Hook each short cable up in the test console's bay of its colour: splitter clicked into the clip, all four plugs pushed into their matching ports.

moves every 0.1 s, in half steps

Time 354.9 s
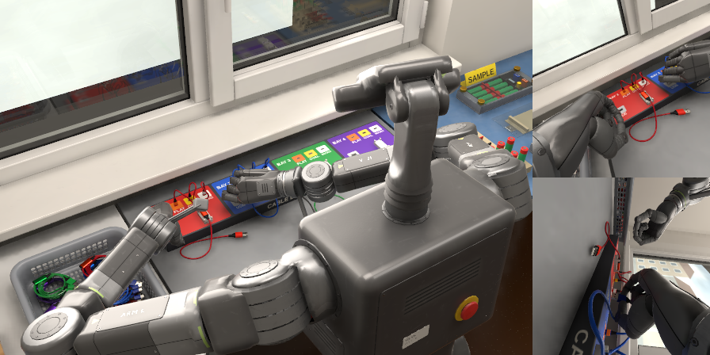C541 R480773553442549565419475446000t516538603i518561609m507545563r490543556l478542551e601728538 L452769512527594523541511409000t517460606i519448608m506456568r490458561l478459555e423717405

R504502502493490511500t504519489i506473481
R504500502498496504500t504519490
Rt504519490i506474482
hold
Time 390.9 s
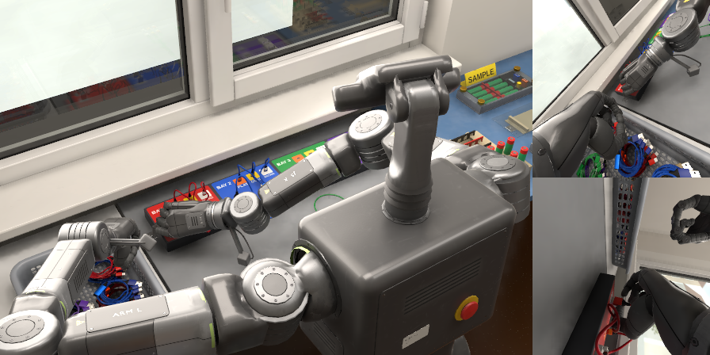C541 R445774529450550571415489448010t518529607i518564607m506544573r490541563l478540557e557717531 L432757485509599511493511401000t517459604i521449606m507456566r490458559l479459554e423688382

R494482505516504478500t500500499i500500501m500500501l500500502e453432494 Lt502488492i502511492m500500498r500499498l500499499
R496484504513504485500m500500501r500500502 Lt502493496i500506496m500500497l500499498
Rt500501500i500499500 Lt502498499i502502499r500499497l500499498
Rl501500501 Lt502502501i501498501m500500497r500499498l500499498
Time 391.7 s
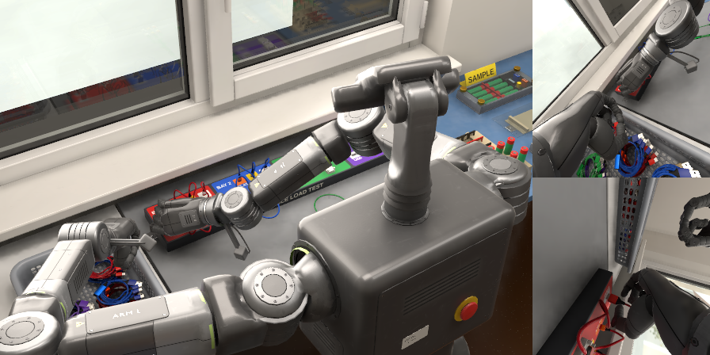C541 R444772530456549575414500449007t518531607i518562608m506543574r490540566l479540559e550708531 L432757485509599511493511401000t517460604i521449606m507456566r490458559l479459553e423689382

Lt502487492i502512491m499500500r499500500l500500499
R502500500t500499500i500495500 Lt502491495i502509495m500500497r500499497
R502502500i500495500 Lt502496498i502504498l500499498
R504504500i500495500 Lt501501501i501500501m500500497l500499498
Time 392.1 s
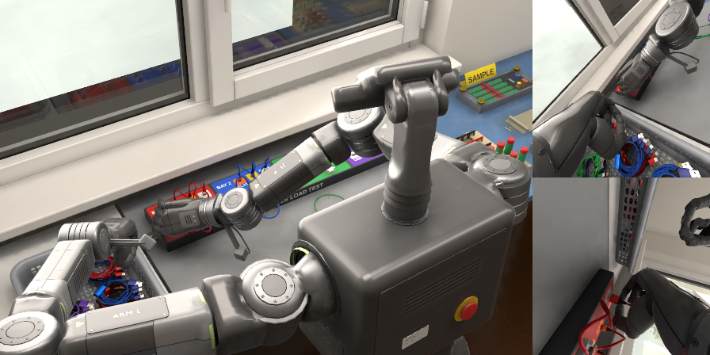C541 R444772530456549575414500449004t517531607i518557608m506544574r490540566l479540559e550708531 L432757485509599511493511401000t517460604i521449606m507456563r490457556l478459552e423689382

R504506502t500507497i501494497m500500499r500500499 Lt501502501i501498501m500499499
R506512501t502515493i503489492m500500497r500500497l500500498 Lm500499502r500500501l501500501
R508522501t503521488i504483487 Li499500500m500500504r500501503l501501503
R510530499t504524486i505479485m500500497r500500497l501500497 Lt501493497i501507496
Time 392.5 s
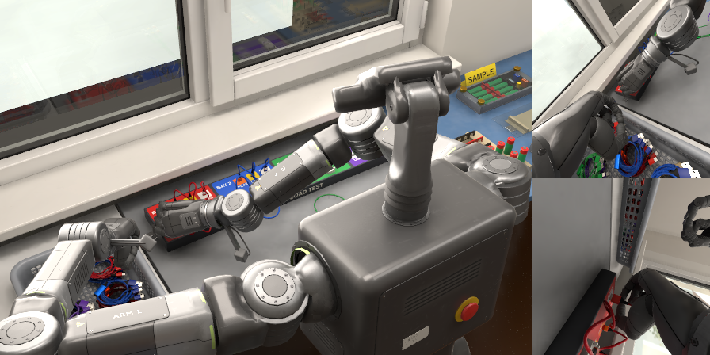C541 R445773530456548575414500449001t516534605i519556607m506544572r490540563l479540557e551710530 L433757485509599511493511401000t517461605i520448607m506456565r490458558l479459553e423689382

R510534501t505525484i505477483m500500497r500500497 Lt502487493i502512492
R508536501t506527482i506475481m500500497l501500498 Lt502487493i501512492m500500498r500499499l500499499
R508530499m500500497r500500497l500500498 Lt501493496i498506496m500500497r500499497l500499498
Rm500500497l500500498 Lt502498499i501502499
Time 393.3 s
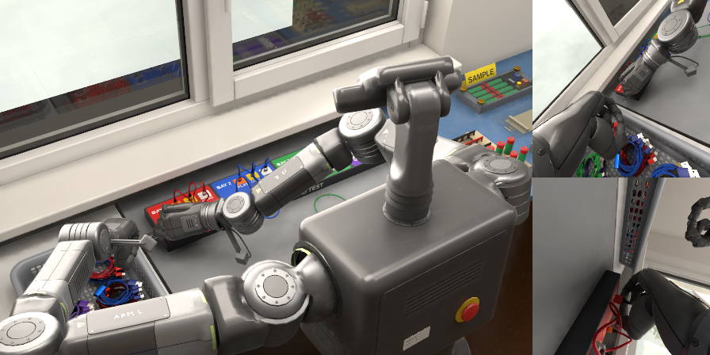C541 R445775531456549575414500449000t512537604i518558607m507544565r490540558l479540553e551712530 L433757485509599511493511401000t517461605i520448607m506455564r490458557l479459552e423689382

R504516500t508521487i505476484m500500499r500501500l500500499 Lt500502500i500498500m500501504r500501502l501501502
R502506502t506509496i502489493m500500505r500500503l500500503 Lt500508502i500491501m500501505r500501505l501502503
R500498504t505496502i500502499m500498508r500500507l500499504 Lt500512501i498485501m500500506r500501503l500501505
R498492504t504493503i499506500m500499508l500498504 Lt500512502i498486501m500500506l500501504
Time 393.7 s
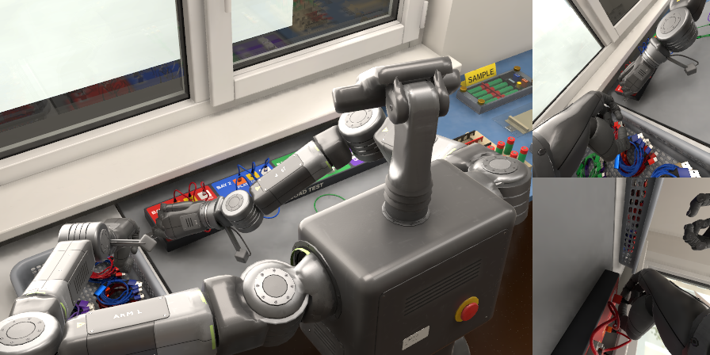C541 R445775531456550575414500449002t515535605i518560607m507542570r490540562l478540555e551711530 L433757485509599511493511401009t517470606i519437608m506456571r490459562l479461556e423689382

R507486491t504493503i499506501m500499504l501498503 L506496503498490500500t500506500i498492500m500500505r500500502l500501503
R519482470t503494501i499506501m500500502r500500502l501499503e500484504 L515496507498474500500i499498500l500500502
R533470449t501498500i500502501m500501502r500500502e503478508 L521494510498462500500r500500502
R540460436t500501499i500499500e505474508 L525492512498454500500r500500502e495506514
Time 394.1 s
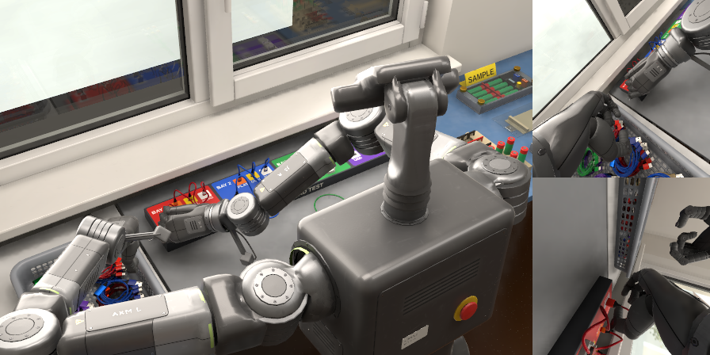C541 R449770523456550575414501449011t518528607i517566608m507543573r490540566l479538559e552708532 L435756486507599511512510401014t517474606i518432608m506456574r490459564l478461559e423688383

R548452437496504500500l500501501e507472511 L525492514496450500500r500500502l500500501e494514525
R562446456482518500500e520470518 L528492517496442500500t501499500i500501500
R575444481466532499500e537474527 L528492521496436502500r500501501
R574448515456540500500e551478531 L530488523498434502500t500499500r500501501
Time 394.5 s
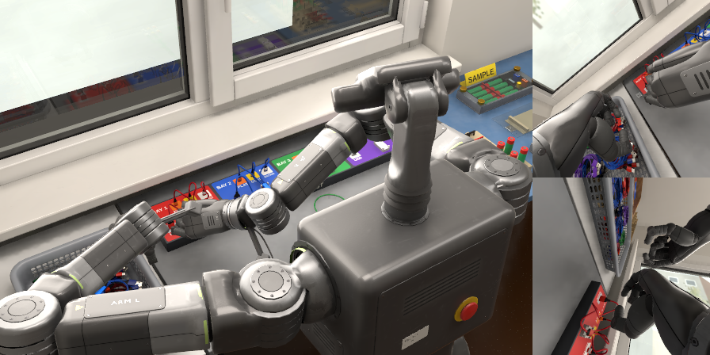C541 R462760516467561571408493463009t518530606i518564608m507543574r490540566l479539559e557702536 L440755490502600510551507414013t518473606i518433608m506456575r490460565l478461560e420690392

R570460540452544500500e557484531 L532490521498432500500
R567466552450546501500 L530492519496432500500
R565466552450546501500 L530492517496434498500
R563466552450546501500 L530492517496434498500
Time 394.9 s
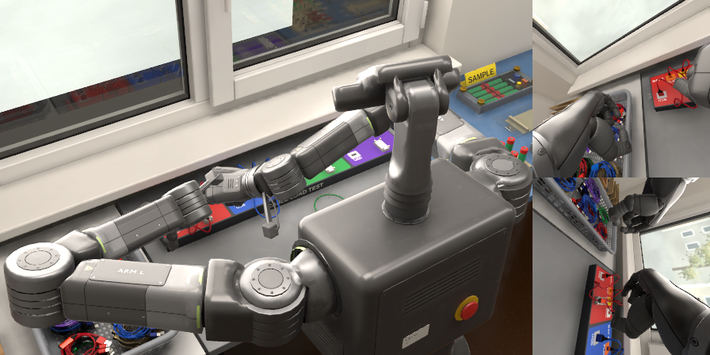C541 R475755524484582556401485494009t518530606i518564608m507543574r490540566l479539559e570699542 L445753494499600508582506442013t517473606i518433608m506456575r490460566l478461560e419690413

R563468554450546503500e570488522 L530492517494434499500e521494619
R560470561452546506500e576490519 L530492519494432499500e527494614
R556474565453546510500e580498515 L530492519496434496500e534486603
R553478569455546516500e581508508 L530494519496434496500e537472595
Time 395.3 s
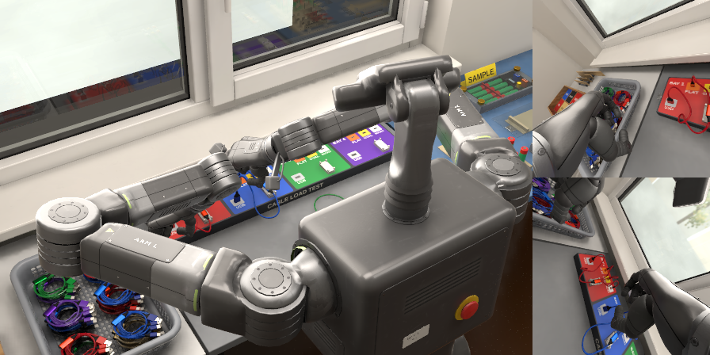C541 R489749537493597523408485536009t518530606i518564608m507543574r490540566l479539559e586698546 L452752498498600504600502492013t517473606i518433608m506456575r490460566l478461560e425689436

R547482574456546522500e583514504 L528492519496434496500e545454590
R541486578460544528500 L528490517496434496500e550448582
R536490583463546530500 L528490517498438496500e549450568
R532492583465546531500 L523492514498448498500e541458550
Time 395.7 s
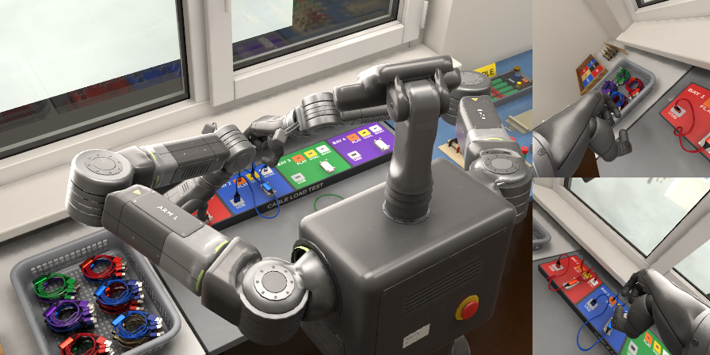C541 R496747553477597499428484568009t518530606i518564608m507543574r490540566l479539559e602702546 L458751502499600501593500536013t517473606i518433608m506456575r490460566l478461560e434679453

R527492578469542533500 L515494509500462498500e531474535
R524496562474536527500 L506496503500480498500e516488517
R516496545482526520500 L502498500
R508496521491514511500 L500498498500500500500
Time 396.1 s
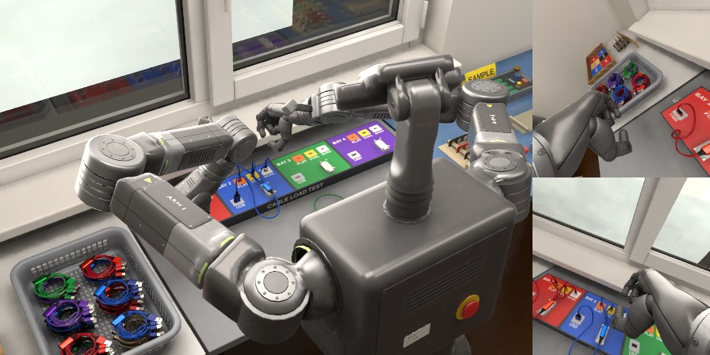C541 R500746565459591491449486585009t518530606i518564608m507543574r490540566l479539559e611706544 L459750503500600501588500548013t517473606i518433608m506456575r490460566l478461560e438675457

L500500496
hold
hold
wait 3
R498498496 L496498496
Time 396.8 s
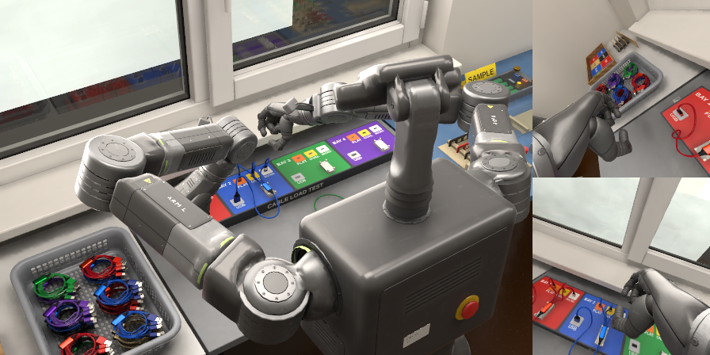C541 R500746565459591491450486585009t518530606i518564608m507543574r490540566l479539559e612706544 L459750503499600501588500548013t517473606i518433608m506456575r490460566l478461560e438676457

hold
hold
R500496496
hold
hold
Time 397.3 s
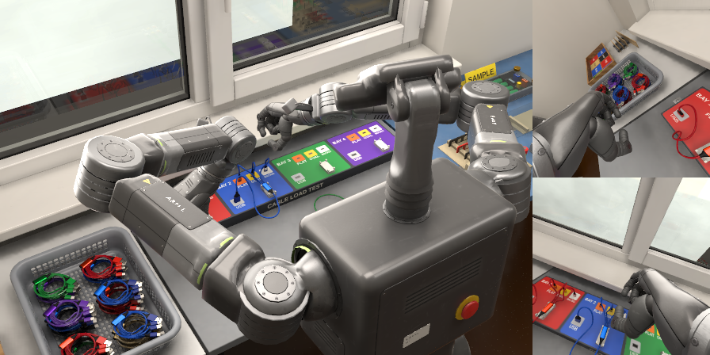C541 R500745565459591491450486585009t518530606i518564608m507543574r490540566l479539559e612706544 L458750503499600501588500548013t517473606i518433608m506456575r490460566l478461560e438676457

B500497500
B499490500
B498480500
B497470500
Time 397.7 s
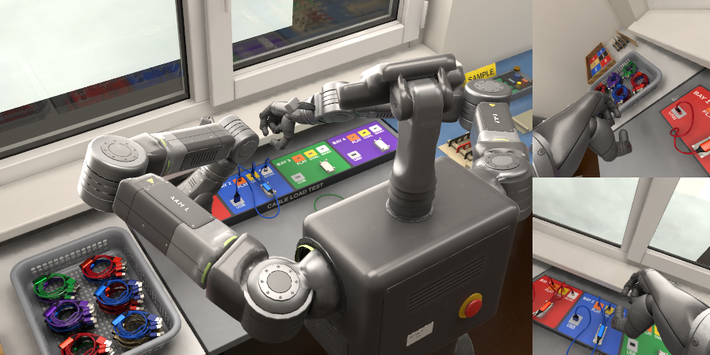C541 R502745566459591491449486585009t518530606i518564608m507543574r490540566l479539559e615706546 L461751504500600501588500548013t517473606i518433608m506456575r490460566l478461560e442676458

B496461499
B496454499
B495448499
B495443499
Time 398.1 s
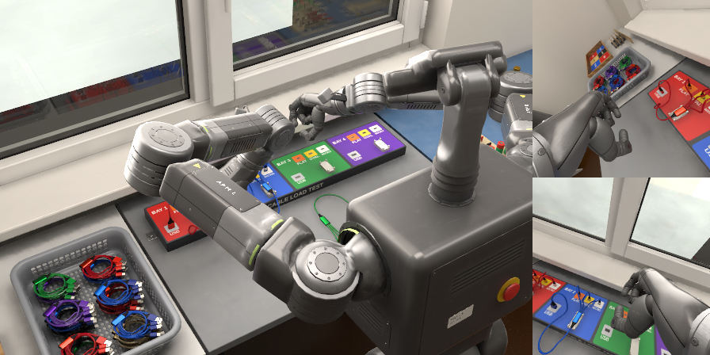C541 R521745575459591491450486585009t518530606i518564608m507543574r490540566l479539559e633706554 L480750513500600501588500548013t517473606i518433608m506456575r490460566l478461560e459676467

B495439499
R502498500 B494437500
B494437500
B494438499
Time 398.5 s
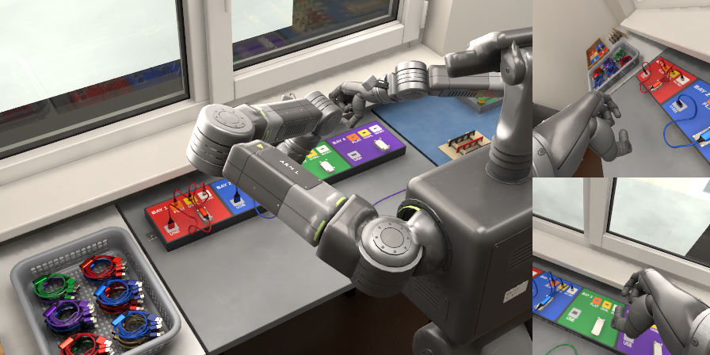C541 R546746587459591491450486585009t518530606i518564608m507543574r490540566l479539559e657706566 L504750525499600500588500548013t517473606i518433608m506456575r490460566l478461560e484676479

B495441499
B495446499
B496452499
B496459499
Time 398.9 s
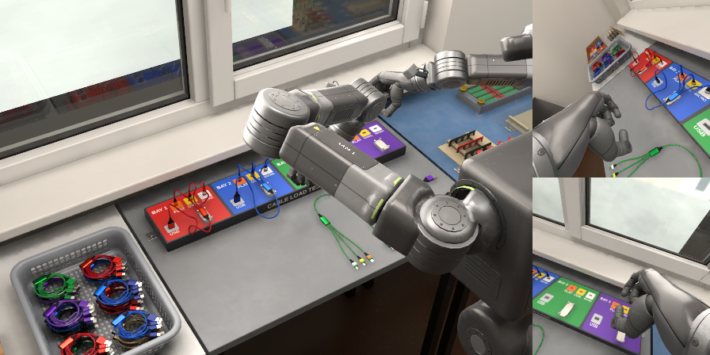C541 R568746598458590491450486585009t518530606i518564608m507543574r490540566l479539559e679706576 L527750536499600500588501547013t517473606i518433608m506456575r490460566l478461560e505676490

L498500496 B497467500
B498476500
B499486500
hold
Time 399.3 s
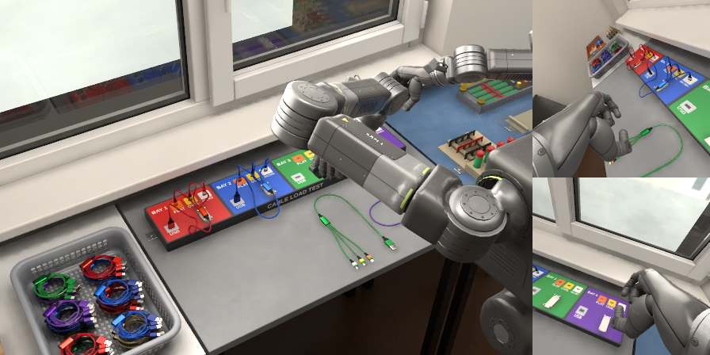C541 R578746603458590491450486585009t518530606i518564608m507543574r490540566l479539559e689706581 L537750541499600500588501547013t517473606i518433608m506456575r490460566l478461560e515676495

hold
hold
hold
hold
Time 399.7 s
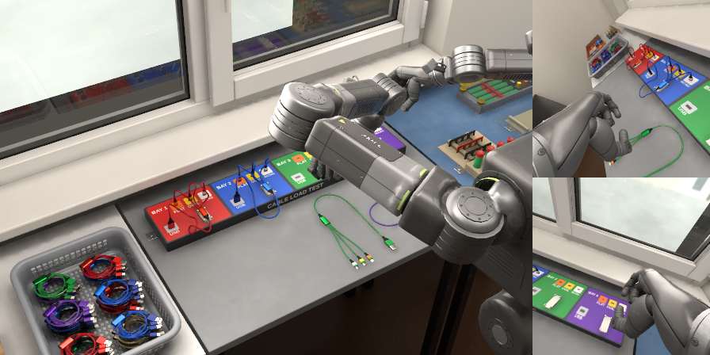C541 R577745603459591491450486585009t518530606i518564608m507543574r490540566l479539559e689706581 L536751541500600501588500547013t517473606i518433608m506456575r490460566l478461560e515676495

hold
hold
hold
L498528496e507496507
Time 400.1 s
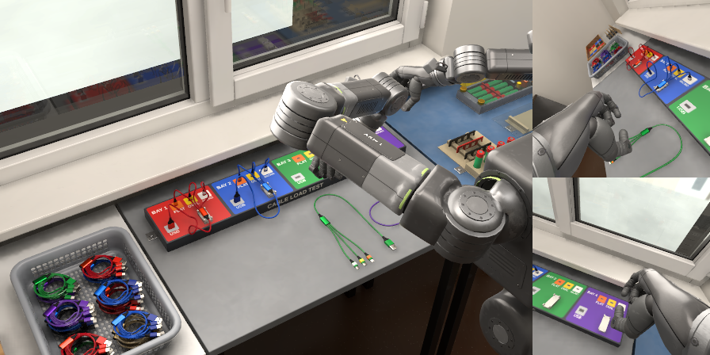C541 R578746603459591491450486585009t518530606i518564608m507543574r490540566l479539559e690706581 L536751541499600500588500547013t517473606i518433608m506456575r490460566l478461560e515676495

L495560494500498500500e512510517
L491590493500496500500
L491604493500496498500
L491598491500496498500
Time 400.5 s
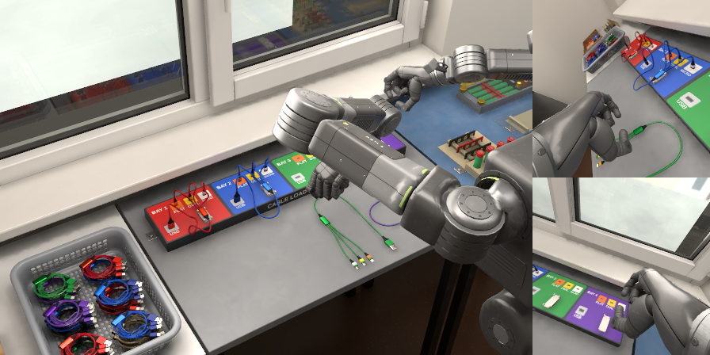C541 R578746603459591491450486585009t518530606i518564608m507543574r490540566l479539559e690706581 L535768540500600500587500549013t517473606i518433608m506456575r490460566l478461560e517683498

L493574493500496500500
L497538494
hold
L502498498
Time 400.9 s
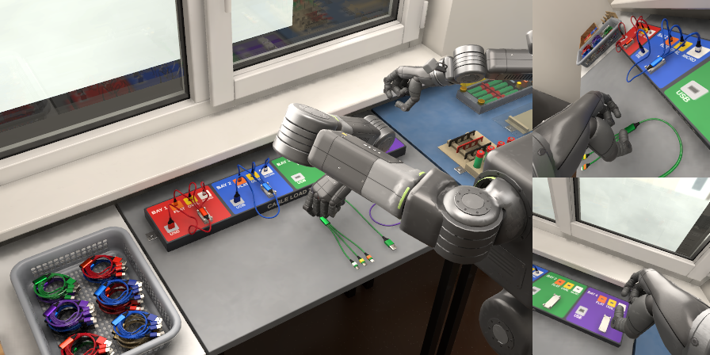C541 R578746603459591491450486585009t518530606i518564608m507543574r490540566l479539559e690706581 L534778540500600500586500551013t517473606i518433608m506456575r490460566l478461560e517689500

L500498498
hold
L500512500
L500536500
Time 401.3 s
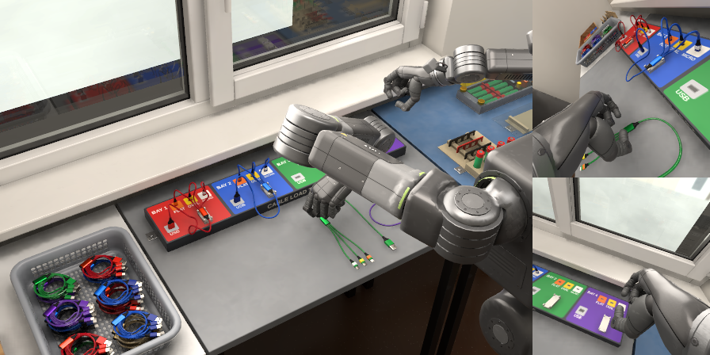C541 R578746603459591491450486585009t518530606i518564608m507543574r490540566l479539559e690706581 L534780540500600500586500551013t517473606i518433608m506456575r490460566l478461560e517690500

L500550500500502500500
L498544498
L500526498
L500510498
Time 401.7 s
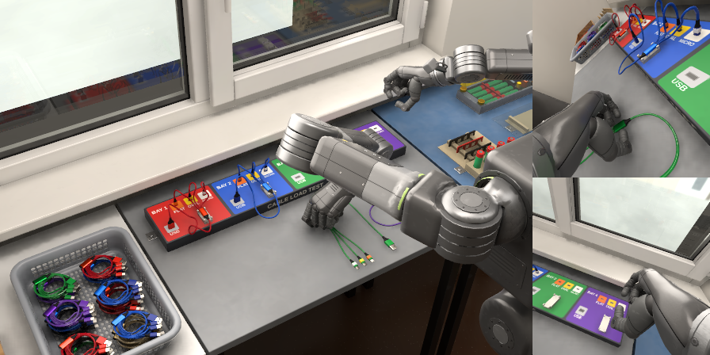C541 R578745603459591491450486585009t518530606i518564608m507543574r490540566l479539559e690706581 L534787540500600500586500550013t517473606i518434607m506456575r490460566l478461560e519696501

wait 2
Li499500501
Lt501498500i500502501
Lt500496501i500504501
hold
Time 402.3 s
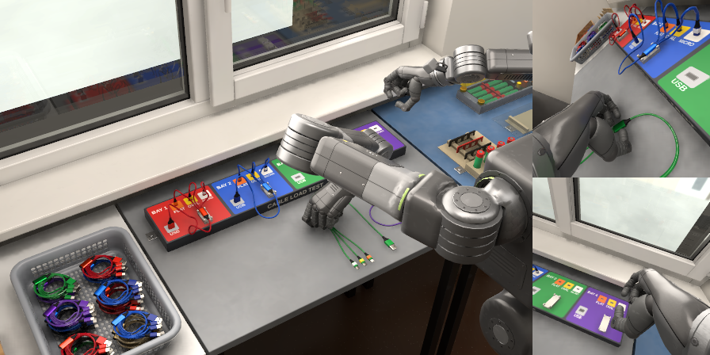C541 R578746603459591491450486585009t518530606i518564608m507543574r490540566l479539559e690706581 L534787540500600500586500550011t517471606i518435607m506456575r490460566l478461560e519696501

Lt500496501i500504501
Li500504501
Li500504501
Lt500498500i500504501
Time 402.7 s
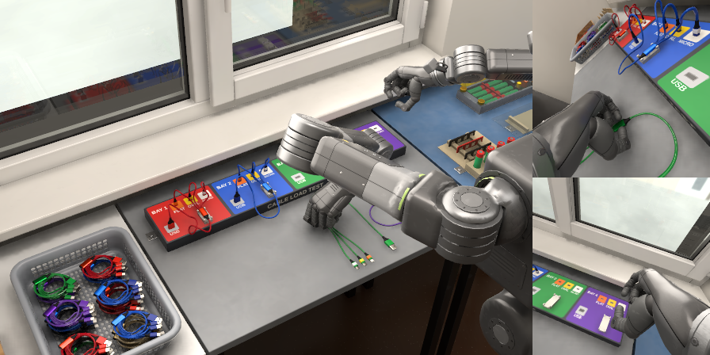C541 R578746603459591491450486585009t518530606i518564608m507543574r490540566l479539559e690706581 L534787540499600500586500550004t517467607i518440608m506456575r490460566l478461560e519696501

Lt500497500i500505501
Lt500501500
Lt501500499i500501499m500500499
Lt501497498i501503498m500500497r500500497l501499498
Lt501496498
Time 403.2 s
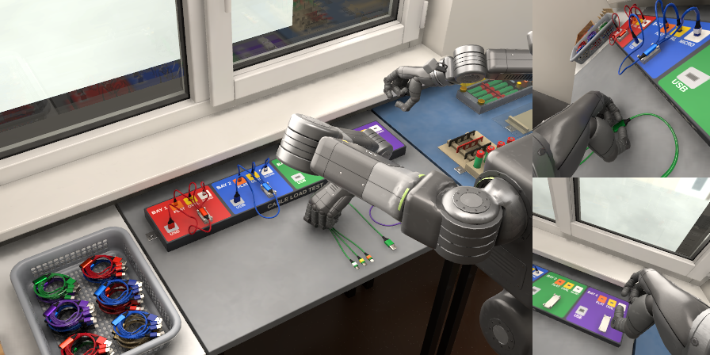C541 R578746603459591491450486585009t518530606i518564608m507543574r490540566l479539559e689706581 L534787540499600500586501550003t517467606i518442607m506456573r490460565l478461559e519696501

Lm500500497r500500497l501499497
Lt500497499m500500497r500500497
Lm500500497r500500497l500500498
Lm500500497r500500497l500500498
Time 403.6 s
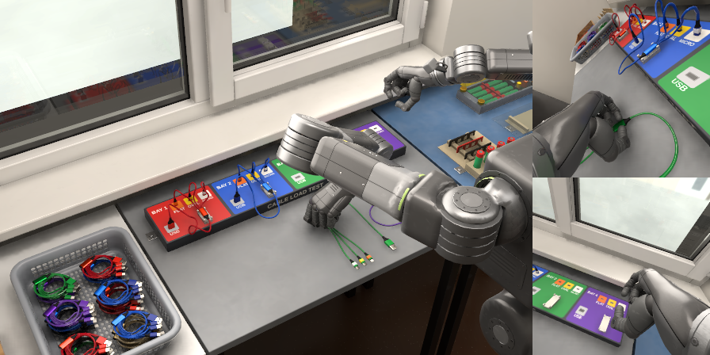C541 R578745603459591491450486585009t518530606i518564608m507543574r490540566l479539559e690706581 L534787540499600500586501550002t518466606i519442607m507456569r490460561l479460556e519696501

hold
Li500504499m500500497r500499497l500499498
Rt500501500 L502490498500502498500t500495498i500506498m500500497l500499498
Rt500502499i501497499r500500499 L502468498496504496500t500494497i501507497m500500497l500499498
Rt499501500i500498500r499500500 L500440500491506495500t501493497i502508497m500499497r500499498l500499498
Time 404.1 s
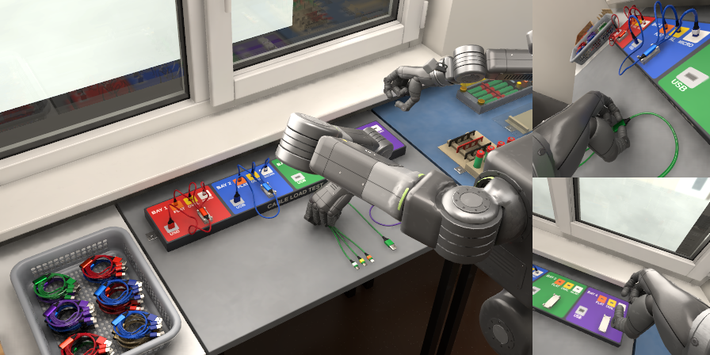C541 R578746603459591491450486585009t518530606i518564608m507543574r490540566l479539559e690706581 L534786540500600499587500550002t518466606i518442607m507456566r490459558l478459553e518695501

Ri500498500r499500500 L500414500489508493500t501492497l500499498
Rt500504499i500496499m500500498r500500498l500500499 L502400502487516493500e493436489
Rt501500500i500499500m500501500r501500500l500500501 L504396504483526494500r499499499e499432492
Rt501503499i501497499m500500499r500500499l500500499 L511404507484538496500e506442497
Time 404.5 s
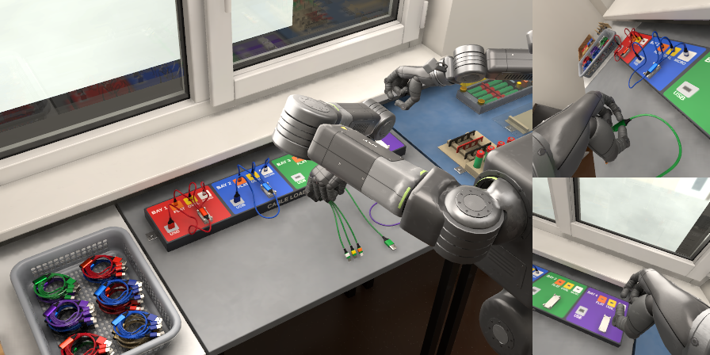C541 R578745603459591491450485585004t518533606i518560607m507543573r490540565l479539559e690706581 L534766540504599489592500539002t518466606i520442608m507455563r490458556l478458551e517683498

Rt500499501i500502501m500500502r500500501l500500501 L515422509484546496500e508448497
L519440510484554498500
L519454512486556499500
L519466512486556501500
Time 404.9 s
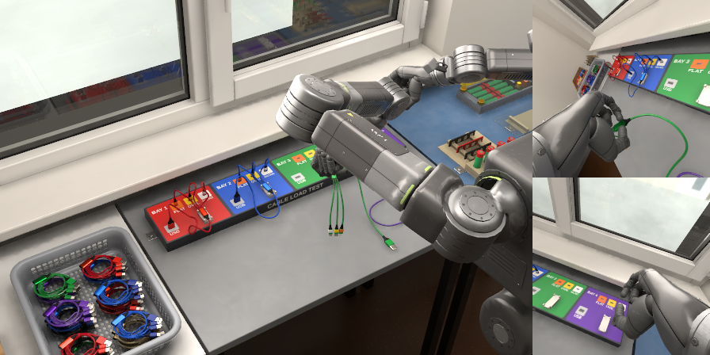C541 R578746603459591491450486585005t518532606i518562608m507543574r490540566l478539560e690706581 L538753542500597477600501503002t518466607i520442608m507455563r490458556l478458551e519673498

L517472512484556503500
L515478513484556505500
L515484513484556505500e514480505
L515488511484554505500e515480507
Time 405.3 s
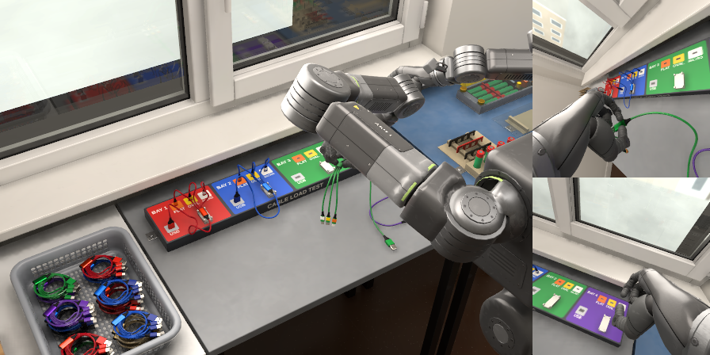C541 R578746603459591491450486585006t518532607i518562608m507543575r490540566l478539560e690706581 L541748545486594469593502463002t518466607i520442608m507455563r490458556l478458551e521669499

L515492511483554508500e513484507
L515494509483556510500e515482507
L515494509485556509500
L513496509487554511500
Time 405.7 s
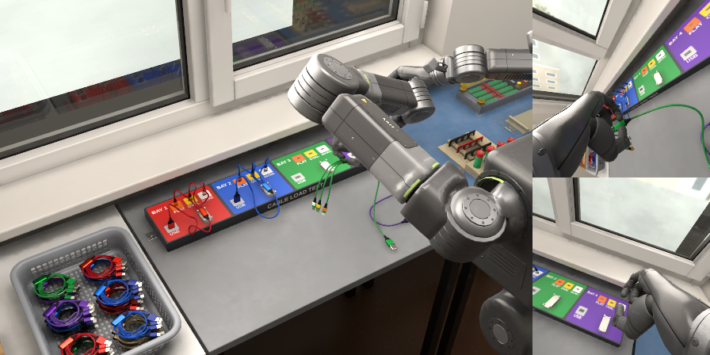C541 R578746603459591491450486585006t518532607i518562608m507543575r490540566l478539560e690706581 L543747547467588467571501430002t518466607i520442608m507455563r490458556l478458551e524665501

L513494509487554511500
L513494507487556513500
L515494507489556515500e508480497
L514496505491554515500e506480495
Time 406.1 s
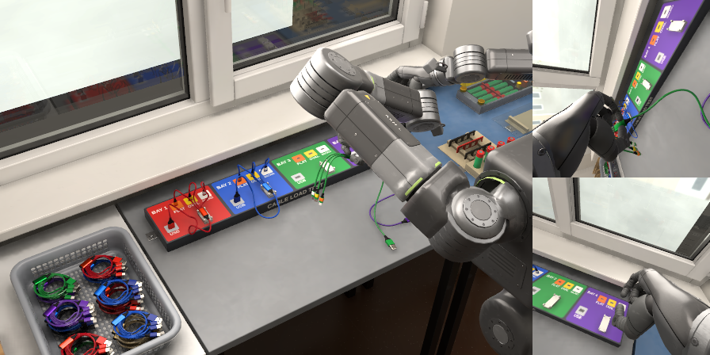C541 R578746603459591491450486585006t518532607i518562608m507543575r490540566l478539560e690706581 L545746550447581477538499408002t518466607i520442608m507455563r490458556l478458551e525662500

L514496505494554517500e503480494
R496500498 L513496505496554516500e499482490
R490506499 L511496505496556518500e493488487
R482508502 L509494509498556518500e476506480
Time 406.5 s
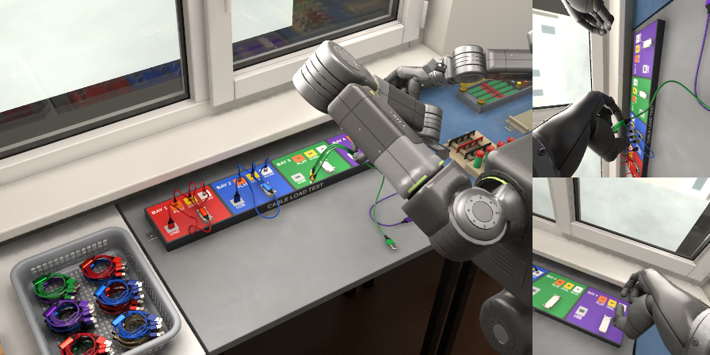C541 R577746603458591491450486585006t518532607i518562608m507543575r490540566l478539560e689707581 L547745552432573498500497400002t518466607i520442608m507455563r490458556l478458551e526658499

R476514502 L505494512498554516500e461522471
R468516505 L500494518497550514500e452528464
R464520505 L493492529497548514500e454530462
R460520506 L486492540499540510500e463524465
